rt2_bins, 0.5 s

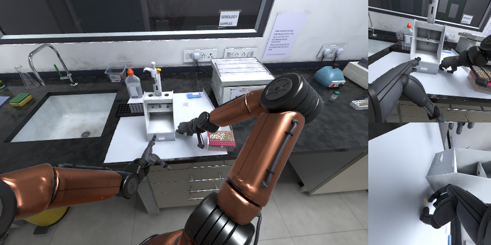R 373 -476 0, 19 -37 -91, 91 42 2, 7, tips 14 26 90, 15 53 91, 5 37 62, -9 34 56. L 324 -296 81, -34 -78 -53, -92 40 0, 81, tips -3 22 95, 23 -124 78, 3 -129 86, -14 -117 87. Camera 33 -62 613, 46 -54 -70, -76 -65 0

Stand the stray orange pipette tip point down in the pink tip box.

0 124 134 127 128 128 102 233 128 128 128 128 128 128 128 128 128 128 128 128 128 128 128 128 128 128 0 128 128 128 128 128 128 128 128 128 128 128 128
